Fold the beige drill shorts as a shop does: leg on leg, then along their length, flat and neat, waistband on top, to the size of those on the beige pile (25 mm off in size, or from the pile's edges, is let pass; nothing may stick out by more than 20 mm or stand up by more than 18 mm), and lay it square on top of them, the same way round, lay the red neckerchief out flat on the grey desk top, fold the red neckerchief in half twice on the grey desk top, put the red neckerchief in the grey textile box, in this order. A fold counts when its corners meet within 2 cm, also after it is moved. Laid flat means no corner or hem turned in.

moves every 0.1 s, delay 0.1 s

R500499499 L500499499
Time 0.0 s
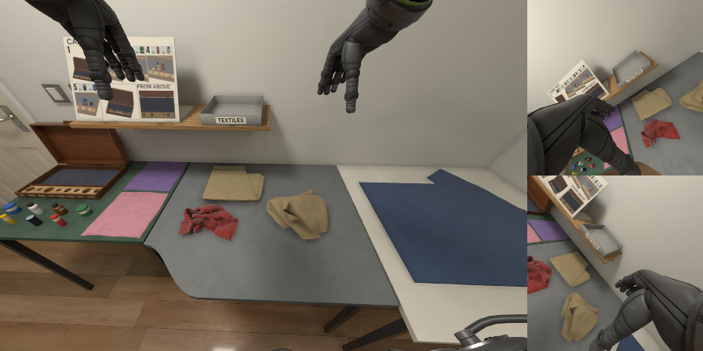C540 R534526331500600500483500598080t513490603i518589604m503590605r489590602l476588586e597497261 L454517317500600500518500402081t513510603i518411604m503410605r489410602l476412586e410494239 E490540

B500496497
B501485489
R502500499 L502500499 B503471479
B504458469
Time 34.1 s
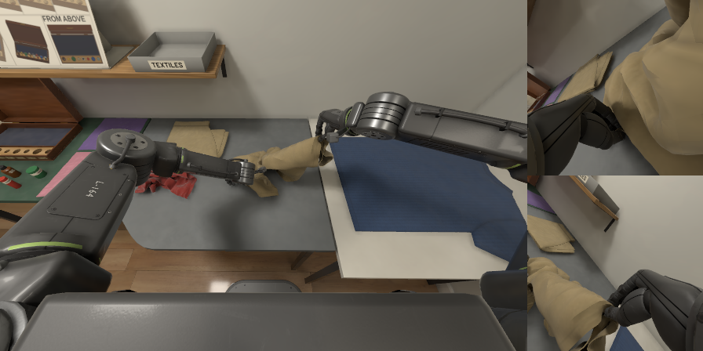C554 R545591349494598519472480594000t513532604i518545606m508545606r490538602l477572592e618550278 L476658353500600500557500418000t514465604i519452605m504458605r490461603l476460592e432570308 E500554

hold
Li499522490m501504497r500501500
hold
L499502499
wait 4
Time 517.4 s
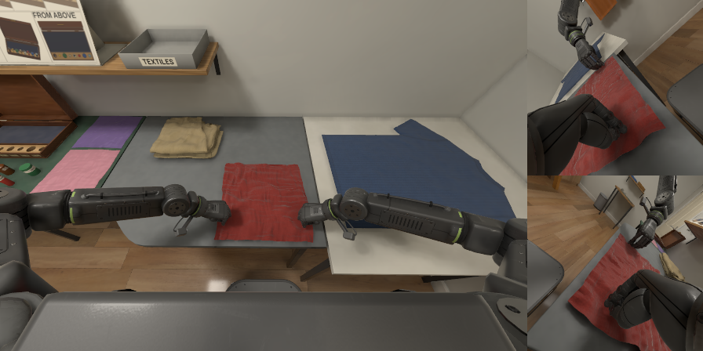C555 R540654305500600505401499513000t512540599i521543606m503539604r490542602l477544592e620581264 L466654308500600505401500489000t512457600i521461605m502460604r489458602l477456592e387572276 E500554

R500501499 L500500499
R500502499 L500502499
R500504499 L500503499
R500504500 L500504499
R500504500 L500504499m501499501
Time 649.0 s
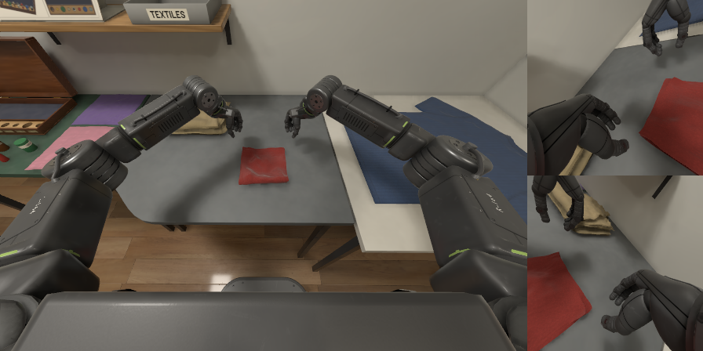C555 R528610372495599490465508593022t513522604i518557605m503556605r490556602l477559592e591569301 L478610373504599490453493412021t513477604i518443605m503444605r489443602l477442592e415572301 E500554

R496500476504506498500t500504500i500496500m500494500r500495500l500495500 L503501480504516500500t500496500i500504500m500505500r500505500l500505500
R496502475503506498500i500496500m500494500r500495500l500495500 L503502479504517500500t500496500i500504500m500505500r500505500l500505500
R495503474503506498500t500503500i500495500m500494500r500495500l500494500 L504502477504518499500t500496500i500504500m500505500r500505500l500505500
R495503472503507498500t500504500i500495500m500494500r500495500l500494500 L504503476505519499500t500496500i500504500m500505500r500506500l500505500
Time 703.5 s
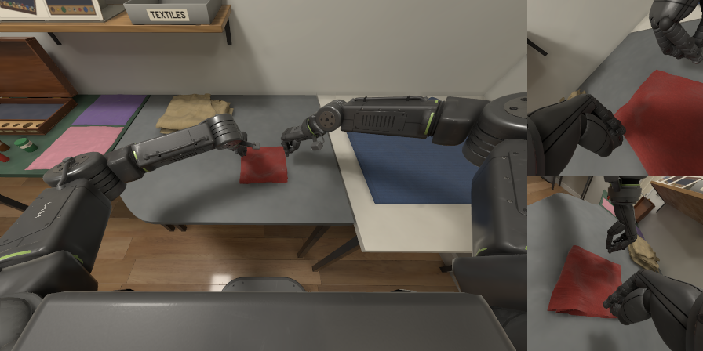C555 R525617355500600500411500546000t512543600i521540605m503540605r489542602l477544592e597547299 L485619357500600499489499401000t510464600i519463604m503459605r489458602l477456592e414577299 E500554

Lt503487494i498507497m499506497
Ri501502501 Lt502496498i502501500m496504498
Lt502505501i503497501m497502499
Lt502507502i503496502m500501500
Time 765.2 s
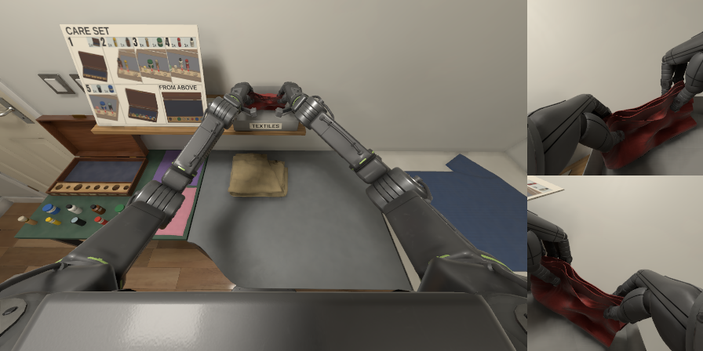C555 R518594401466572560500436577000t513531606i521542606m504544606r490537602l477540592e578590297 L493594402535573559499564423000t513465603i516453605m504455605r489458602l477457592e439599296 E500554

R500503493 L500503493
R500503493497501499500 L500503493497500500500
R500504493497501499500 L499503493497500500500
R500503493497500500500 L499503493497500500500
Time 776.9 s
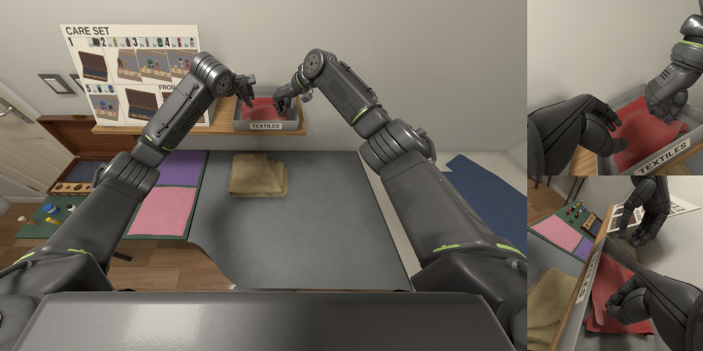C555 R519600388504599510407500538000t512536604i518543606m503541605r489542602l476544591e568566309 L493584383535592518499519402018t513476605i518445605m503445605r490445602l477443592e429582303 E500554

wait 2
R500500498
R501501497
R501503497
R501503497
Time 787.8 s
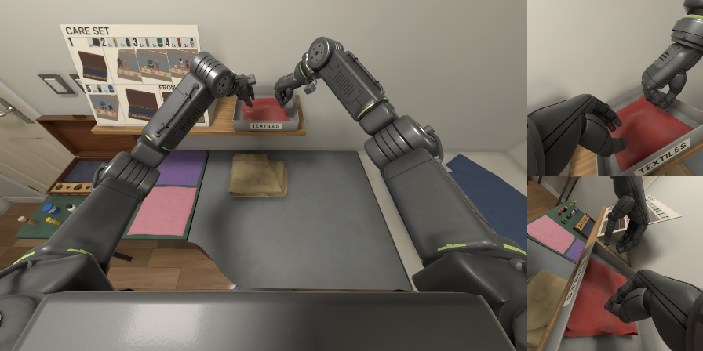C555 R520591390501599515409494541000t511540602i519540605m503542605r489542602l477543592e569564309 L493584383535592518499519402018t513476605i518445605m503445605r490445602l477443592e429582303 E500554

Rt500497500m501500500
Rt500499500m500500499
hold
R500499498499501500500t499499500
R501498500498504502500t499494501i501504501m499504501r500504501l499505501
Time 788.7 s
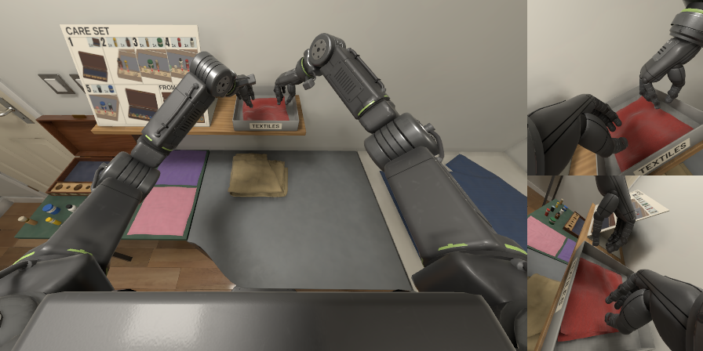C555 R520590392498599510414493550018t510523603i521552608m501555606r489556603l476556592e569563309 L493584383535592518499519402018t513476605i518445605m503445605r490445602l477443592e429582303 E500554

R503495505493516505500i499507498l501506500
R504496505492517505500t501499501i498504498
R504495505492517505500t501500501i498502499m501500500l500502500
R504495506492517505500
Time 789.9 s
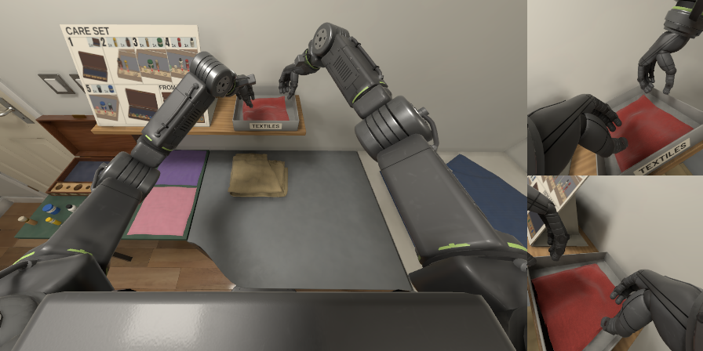C555 R523586398480597489453500588030t512518604i517561605m503561605r489562602l477563592e560555311 L493584383535592518499519402018t513476605i518445605m503445605r490445602l477443592e429582303 E500554

hold
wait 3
R500499496
R500499495
hold
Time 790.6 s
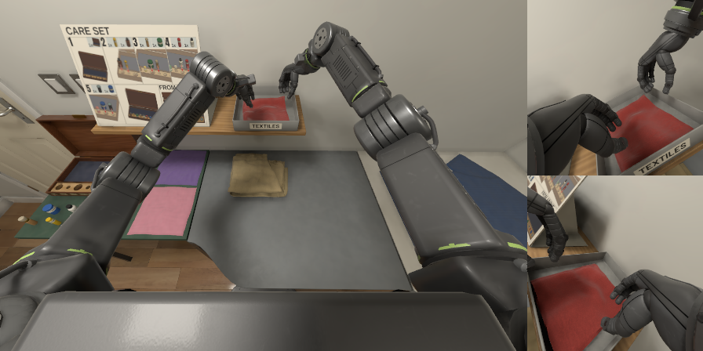C555 R523586398480597489453500588030t512518604i517561605m503561605r489562602l477563592e560556311 L493584383535592518499519402018t513476605i518445605m503445605r490445602l477443592e429582303 E500554

hold
hold
R500500501504501500500t500502500i500497500m500497500r500497500l500497500
R499500505508502500500t500504500i500495500m500495500r500495500l500495500
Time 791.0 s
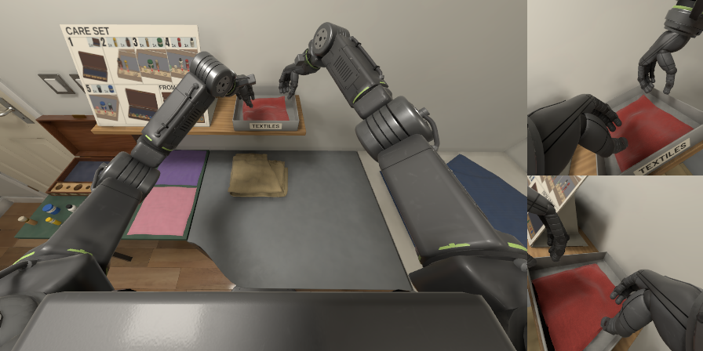C555 R523586398480597489453500588030t512518604i517561605m503561605r489562602l477563592e561556311 L493584383535592518499519402018t513476605i518445605m503445605r490445602l477443592e429582303 E500554

R499501508511503501500m500494500r500495500l500495500
R499502510512504501500t500504500i500495500m500494500r500495500l500495500
R500503511513505501500t500503500i500495500m500494500r500495500l500495500
R499504512514505501500t500503500i500495500m500494500r500495500l500494500e507511497
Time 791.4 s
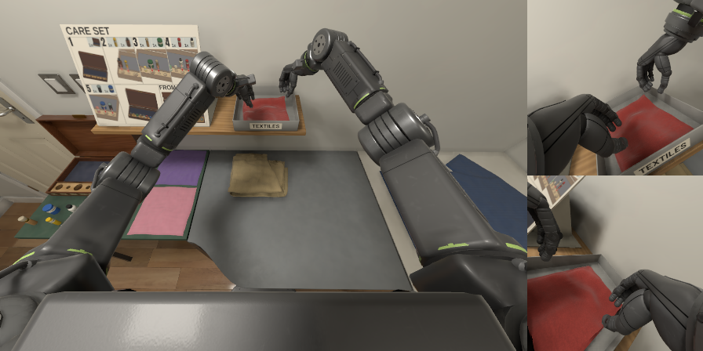C555 R522587402480598501456490589020t512522604i517556605m503554606r489556602l477557592e564560311 L493584383535592518499519402018t513476605i518445605m503445605r490445602l477443592e429582303 E500554

R499505513515505501500t500503500i500495500m500494500r500495500l500494500e506511497
R499506514516506501500t500504500i500495500m500494500r500495500l500494500
R499507515516507501500i500495500m500494500r500495500l501494500
R499507516517507501500t500504501i500494500m500495500r500495500l501494500
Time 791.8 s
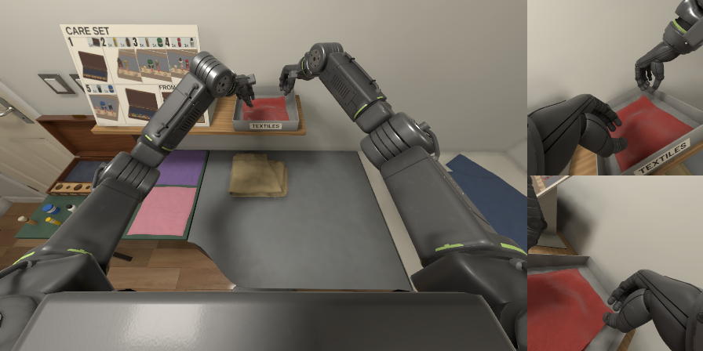C555 R522589408479596519462474589009t512526604i517549606m503547606r489549602l476549592e567564310 L493584383535592518499519402018t513476605i518445605m503445605r490445602l477443592e429582303 E500554

R499508516518508501500t500504500i500494500r500495500
R499509516519509501500t500505500r500496500
R499510515517508501500t500506499
R499511513515507501500t500505500
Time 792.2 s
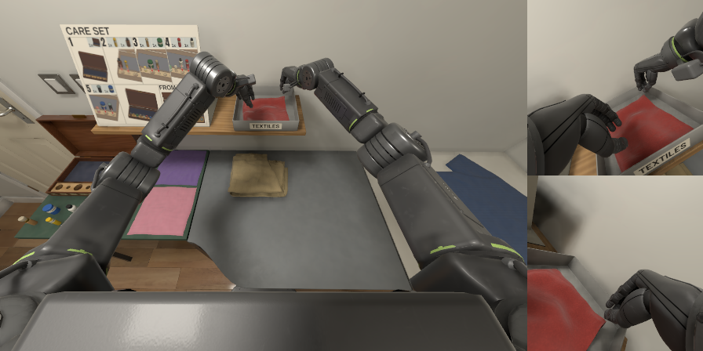C555 R522592415482589541471456585000t513531605i517543606m503542606r489543602l477544592e567569309 L493584383535592518499519402018t513476605i518445605m503445605r490445602l477443592e429582303 E500554

R499513510510504500500t500504500
R499514508506503500500t501508497i500494498m500497498
R500516505t502517493i499489496m500495497
R501516502t501511495i499493497m500497498
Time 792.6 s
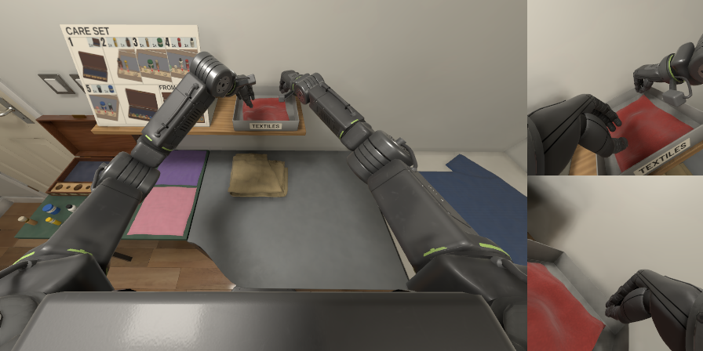C555 R522596420484583554476444579000t512535605i517543606m503542605r489542602l477544592e562573308 L493584383535592518499519402018t513476605i518445605m503445605r490445602l477443592e429582303 E500554

R500512500t501503499i500497499m501500500
Rm501500500
hold
Rt501503499i500497499
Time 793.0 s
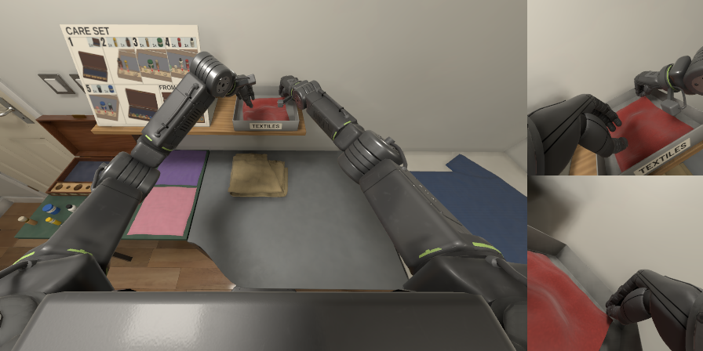C555 R522601422484582554477443579000t512535604i518543606m504541605r489542602l477544592e558572309 L493584383535592518499519402018t513476605i518445605m503445605r490445602l477443592e429582303 E500554

hold
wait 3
R500498495
hold
hold
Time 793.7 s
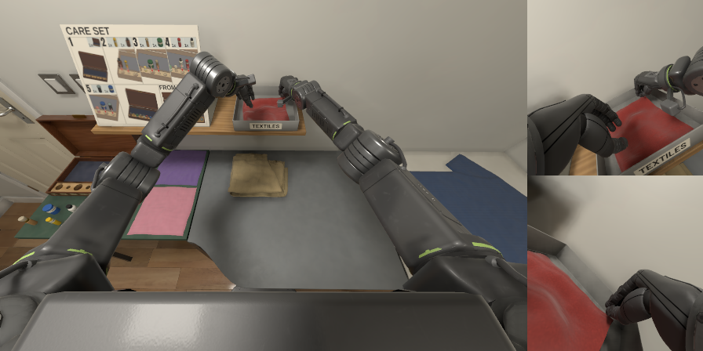C555 R522601422484582554477443579000t512535604i518543606m504541605r489542602l477544592e558572309 L493584383535592518499519402018t513476605i518445605m503445605r490445602l477443592e429582303 E500554

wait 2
R500501496
R500503496
R500504496
R500504496t502515494i498488495m500494498r500496500l500496500
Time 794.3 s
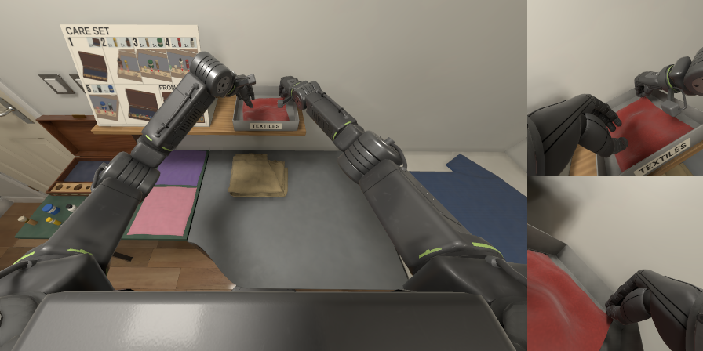C555 R522601422484582554477443579000t512535604i518543606m504541605r489542602l477544592e558573309 L493584383535592518499519402018t513476605i518445605m503445605r490445602l477443592e429582303 E500554

R500504496t504527486i497482491m500490496
R500505496t505531481i498478489m501489495
R500505496m500490494
R500504496
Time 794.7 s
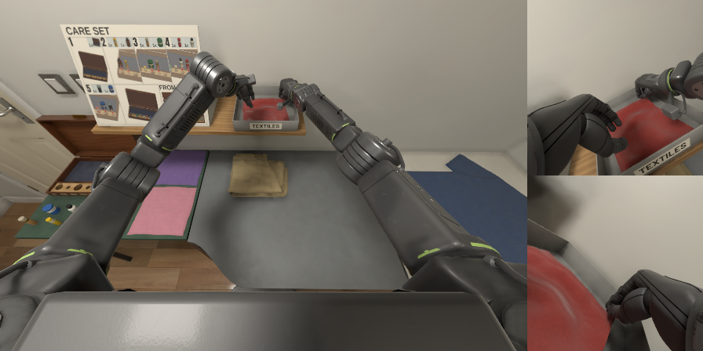C555 R522603422484582554477443579000t513538603i518541605m505539605r489539602l477540592e557573308 L493584383535592518499519402018t513476605i518445605m503445605r490445602l477443592e429582303 E500554

R500504496i497482490
R500504496t506528483
R500504496
R500504496
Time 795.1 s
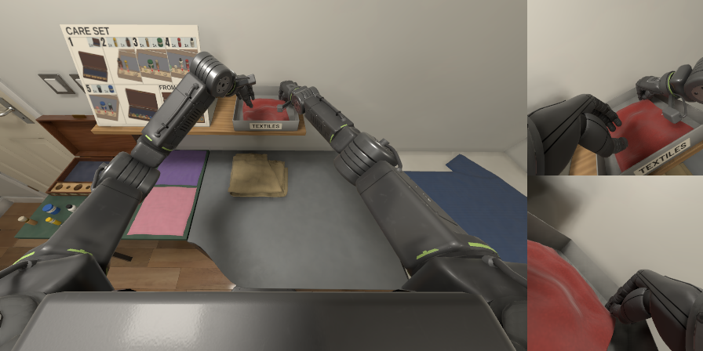C555 R522606422484582554477443579000t511539602i518538604m503539605r489538602l477540592e556574308 L493584383535592518499519402018t513476605i518445605m503445605r490445602l477443592e429582303 E500554

R500504496
R500504496
R500504495m502490494
R500504495
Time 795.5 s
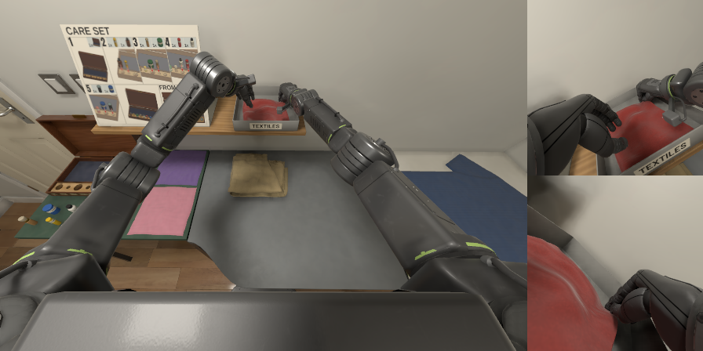C555 R522607422484582554477443579000t511540602i518538604m503539605r489538602l477540592e554574308 L493584383535592518499519402018t513476605i518445605m503445605r490445602l477443592e429582303 E500554

Rt506524486i497485492m502491495
R500499496t505519490i498487493m502492496
Rt504513494i498490495m502493497
Rt503507497i499493497m502495498
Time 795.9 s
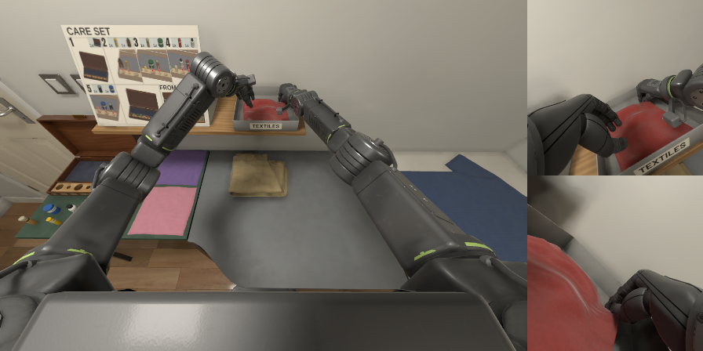C555 R522607422484582555477443579000t511541602i518538604m502540605r489538602l477540592e554574309 L493584383535592518499519402018t513476605i518445605m503445605r490445602l477443592e429582303 E500554

Rt502502500i499496499m501497499
hold
Rt502504499
Ri499495498
R500496496i499495498m501496498
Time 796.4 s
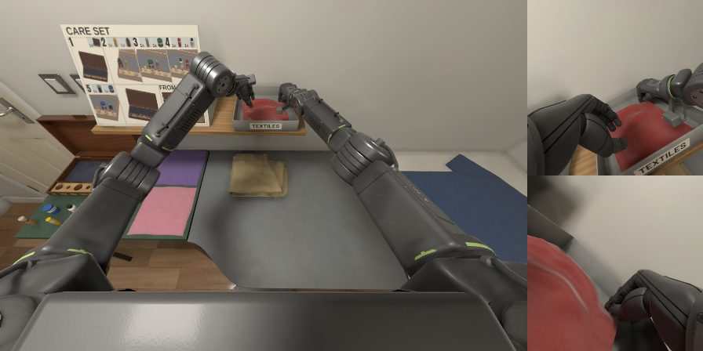C555 R522607422484582554477443579000t511539603i518539604m503539606r489538602l477540592e554574309 L493584383535592518499519402018t513476605i518445605m503445605r490445602l477443592e429582303 E500554

R501489496
R501480495500499500500t502505498
R501474494499499500500t503506498i498494498
R502471491498497500500t503507497i498494497m501496498
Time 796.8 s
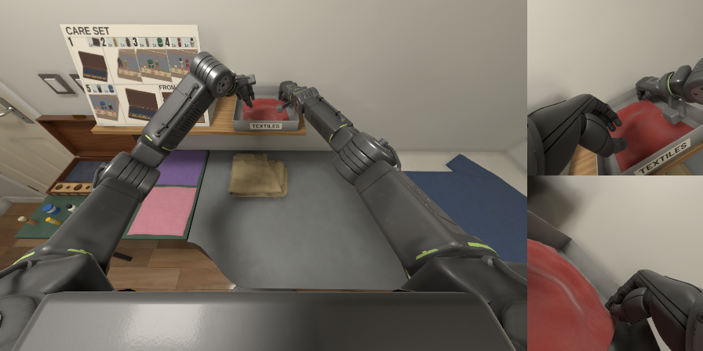C555 R522603422484583554476444579000t511539603i518539604m503539606r489538602l477540592e558573308 L493584383535592518499519402018t513476605i518445605m503445605r490445602l477443592e429582303 E500554

R504470487496495499500t503509497i499493497m501495498
R505471482494493498500t503510496i499492496m501495497
R506474479492491497500t503511496i499491496m501494497
R508478477492490497500t502500500i499500500m500501498r500504500l500504500
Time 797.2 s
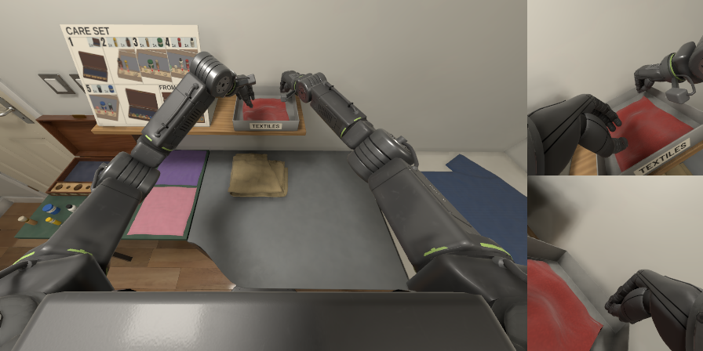C555 R523595419483585550472447580000t511539603i518539604m503540606r489538602l477540592e564571308 L493584383535592518499519402018t513476605i518445605m503445605r490445602l477443592e429582303 E500554

R510483475492490497500t502503499i499499500m500500498
R512486474493490497500t501496501i499502500m500502499
R514488473493490497500t501499500i500499500m500500499
R516490473493490497500t502498500m500499500
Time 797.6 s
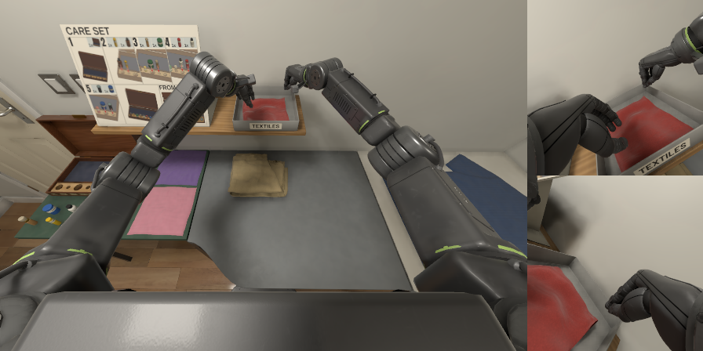C555 R526588410481590539459457581000t510539603i518541605m503542605r489542602l477543592e577569307 L493584383535592518499519402018t513476605i518445605m503445605r490445602l477443592e429582303 E500554

R518491472494490497500t501499500m500499500
R519493472494490497500t501499500
R519494472495490497500t501500500i500499500
R519496473495491497500e522496491
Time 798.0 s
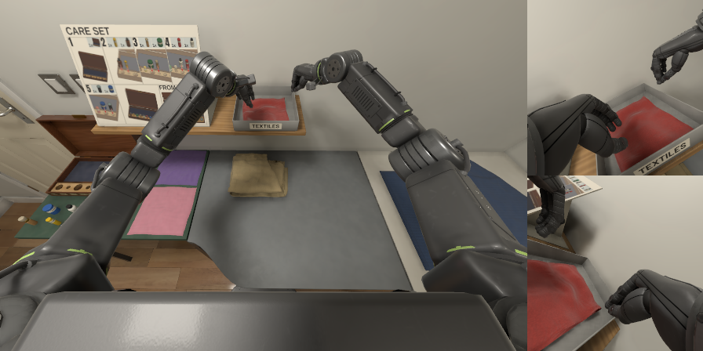C555 R532585402481593531450464578000t511539603i519541605m503542606r489542602l477543592e584568304 L493584383535592518499519402018t513476605i518445605m503445605r490445602l477443592e429582303 E500554

R519497475496491497500t501499500
R517498478496493498500i501500500
hold
R504499493t500499500
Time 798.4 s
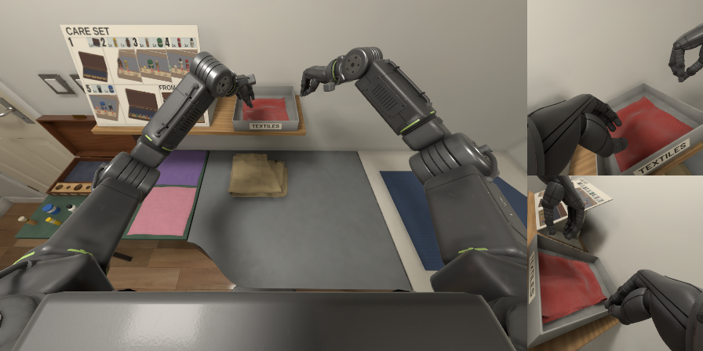C555 R539584392481595524440470574000t511539602i519541605m503542605r489542602l477543592e593568300 L493584383535592518499519402018t513476605i518445605m503445605r490445602l477443592e429582303 E500554

hold
hold
hold
Rm500501500
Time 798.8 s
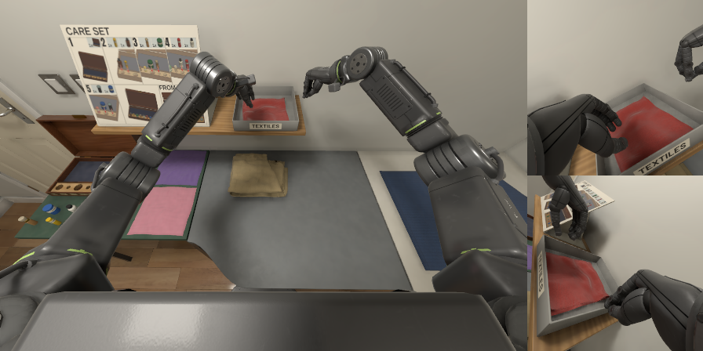C555 R540584392481596523440470574000t511538602i520541605m503541605r489542602l477543592e593568299 L493584383535592518499519402018t513476605i518445605m503445605r490445602l477443592e429582303 E500554

hold
R499499500t500499500
hold
R499499500i500501500
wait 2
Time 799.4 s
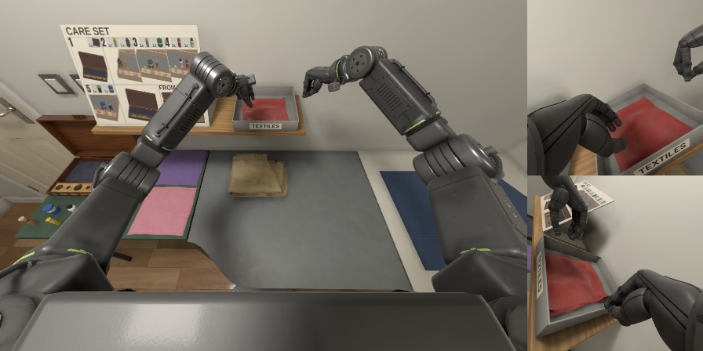C555 R539584392481596523440470574000t511538602i519540605m503542605r489542602l477543592e593568300 L493584383535592518499519402018t513476605i518445605m503445605r490445602l477443592e429582303 E500554

R503499497t500499500i501502501m499500500
R507499495t499494501i501507502m499505501r500505501l499505501
R510499494500501499500t499479503i502521504m499518503r499517502l497517502
R511498493t500467502i503533503m498530502r499526501l499528500
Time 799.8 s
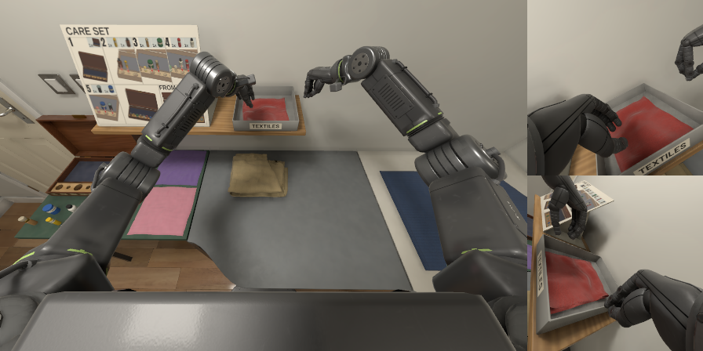C555 R541584391481596523440470574000t510535603i520543606m502545606r489546603l476547593e594568299 L493584383535592518499519402018t513476605i518445605m503445605r490445602l477443592e429582303 E500554

R512498492t501470500i500530500m500526499r500525499l501522499
R512498492501501500500t501482499m502515498r501516498l502514498
R512498492501502500500t501493499i497510498m502507498r501509498l502506498
R513498492i498502498l501505498
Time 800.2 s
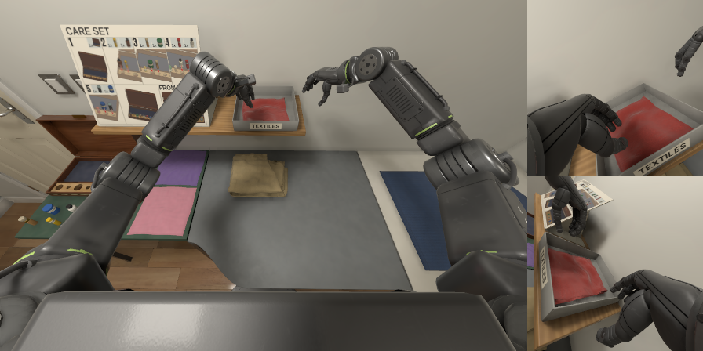C555 R546584389482595524441470575061t511502604i520577607m502575606r489574602l476574592e598568296 L493584383535592518499519402018t513476605i518445605m503445605r490445602l477443592e429582303 E500554

R513498492t501500500
R512498492500501500500
R511498493i499500500m501500500
R509498494500501500500t501501501i499499500
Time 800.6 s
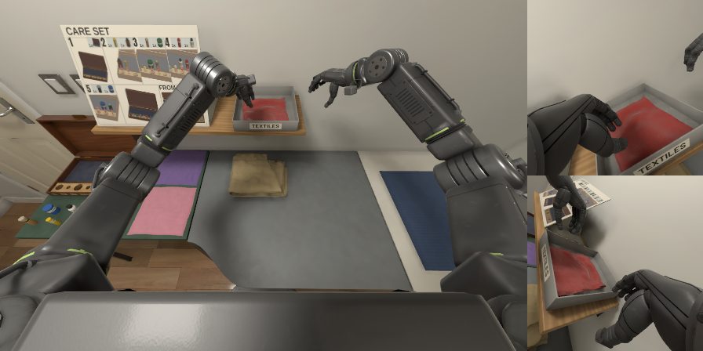C555 R550583387482595524442470576061t512502604i519576606m503576606r489576602l478574592e602568294 L493584383535592518499519402018t513476605i518445605m503445605r490445602l477443592e429582303 E500554

R505498495
hold
hold
hold
R498499492500502501500t500496500i500504500m500503500r500504500l499506498 L494499492501501501500t500503500i500497500m500497500r500497500l500497500e490497498
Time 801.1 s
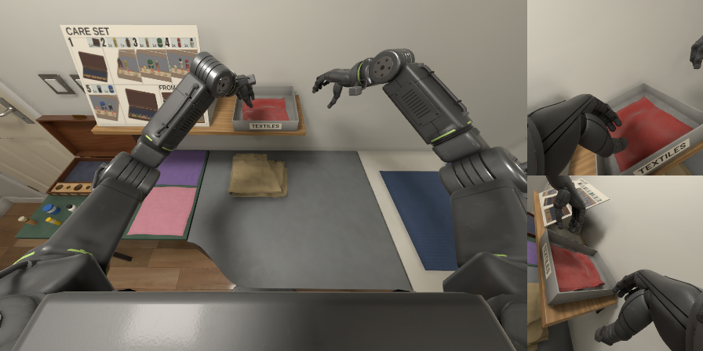C555 R552583386482595524442470576060t513503605i518575606m503576606r489576602l478574592e603568293 L493584383535592518499519402018t513476605i518445605m503445605r490445602l477443592e429582303 E500554

R497499484500504501500t500490500i500510500m500509500r500508500l499510496 L488498486503502502500t500509500i500492500m500491500r500491500l500492500e479495495
R496499477501506502500i500507500 L483497479504502503500t500514500i500487500m500487500r500487500l500487500e472496491
R496498474501506502500i500505499r500506500l500506497 L481497476504502503500t500517500i500484500m500484500r500488500l500487500
R496498472501506503500 L479497475504503503500t500517500i500483500m500483500r500483500l501487498e470498486
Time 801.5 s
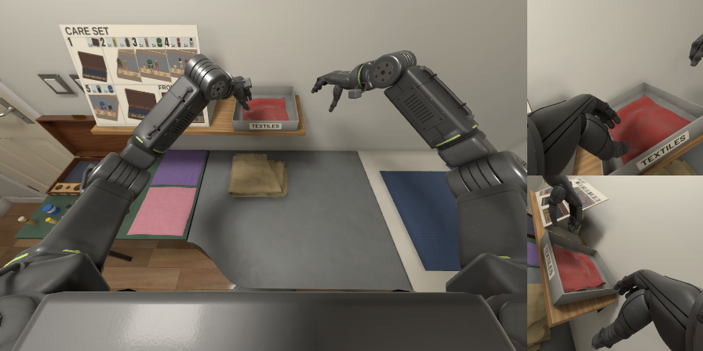C555 R551583382482595525446469578076t512495605i518584606m503584606r489583602l477583589e606569289 L489584379533592520497522403034t513484605i518437605m503437605r490436602l477435592e422581301 E500554

R496498472500506503500 L478498475504503503500t500517500i500482500m500483500r500483500l501488496e468495485
R495498471500507503500 L477498474505503504500t500512500i500488500r500486499l500490496e467494483
R495499470500507503500 L477498473505503504500m500494500
R495498469501507503500 L476498472505504504500
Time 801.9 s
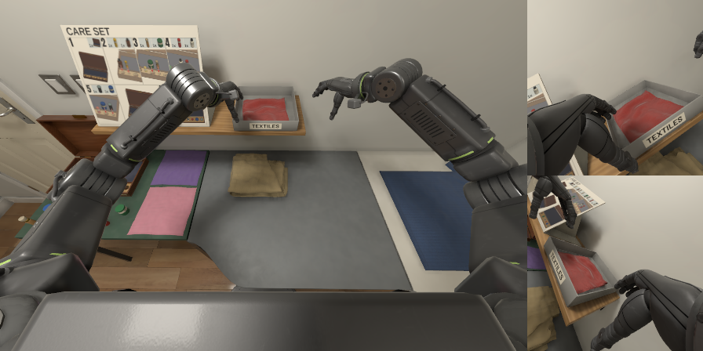C555 R550583373481594528453467582079t513493604i518586605m503585606r489586602l477584588e612570283 L482583371530592524493528404077t512505605i518415605m503416605r490416602l477418589e411580296 E500554

R495499469501507503500 L477497472505504504500l500498499
R495498469501507503500 L477497472504503504500
R495499470501507503500 L478497473504503504500
R496499472501507503500 L479499475504503504500
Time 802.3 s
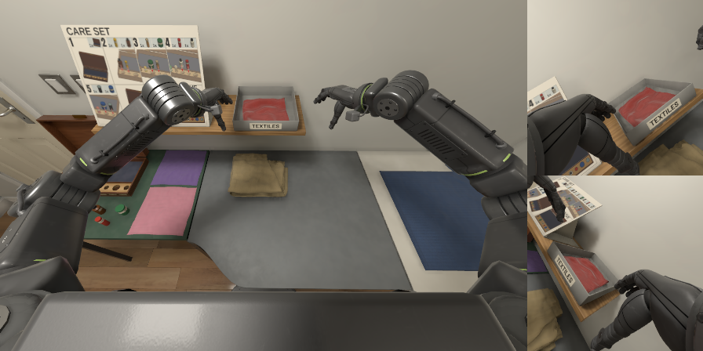C555 R549582362480593531462464585079t513493604i518586605m503585606r489586602l477584588e617570277 L474582362527592529487533407080t513507604i518414605m503415605r490414602l477415587e401580288 E500554

R496499474500507503500 L480498476504503503500
R496498476500506503500e507497490 L482498478504503503500
R497498478500505502500 L484498480503502503500
R498499485 L489499487502502502500
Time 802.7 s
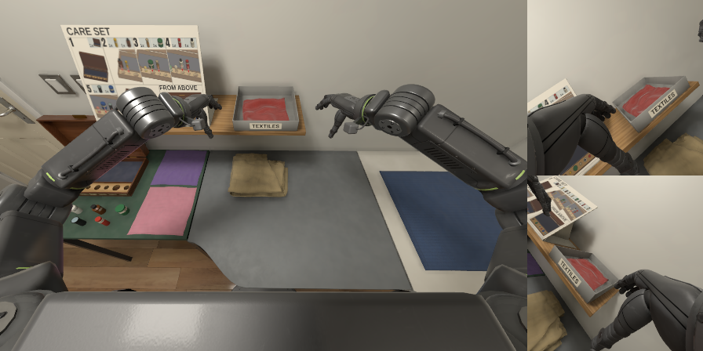C555 R547582354480592533471462588079t513493604i518586605m503585606r489586602l477584588e620571272 L467582354524591533483538409080t513507604i518414605m503415605r490414602l477414587e392578280 E500554

hold
hold
L500500499500500500500
hold
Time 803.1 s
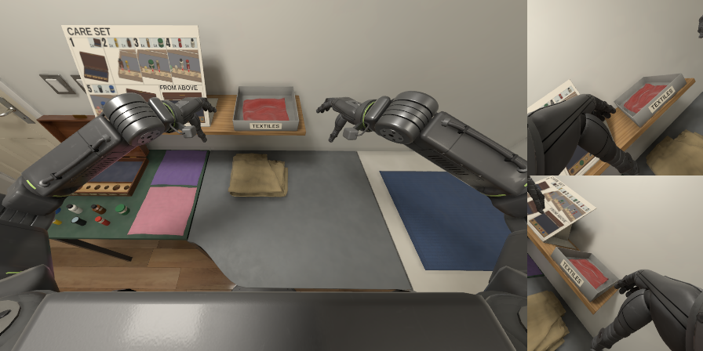C555 R547582350480592534474462589079t513493604i518586605m503585606r489586602l477584588e621570271 L464582351523591534481539410080t513507604i518414605m503415605r490414602l477414587e389577276 E500554

L500499498
hold
hold
hold
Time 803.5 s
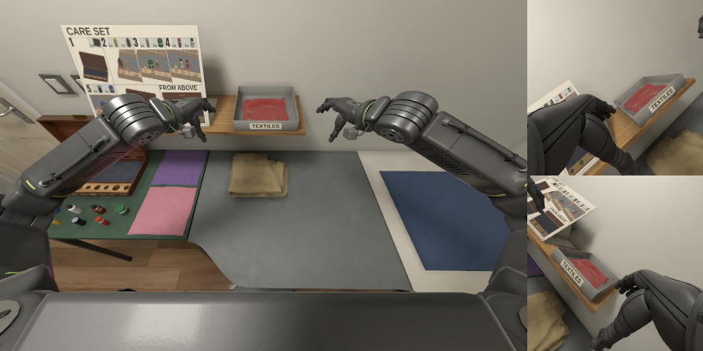C555 R547582350480592534474462589079t513493604i518586605m503585606r489586602l477584588e621570271 L464582351523591534481539410080t513507604i518414605m503415605r490414602l477414587e389577276 E500554

hold
hold
hold
hold
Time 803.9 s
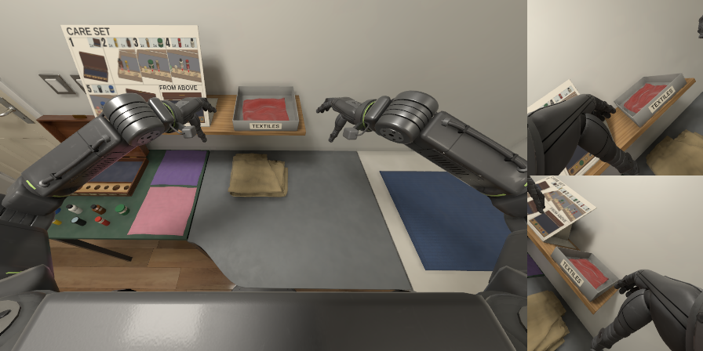C555 R547582350480592534474462589079t513493604i518586605m503585606r489586602l477584588e621570271 L464582351523591534481539410080t513507604i518414605m503415605r490414602l477414587e389577276 E500554

hold
hold
hold
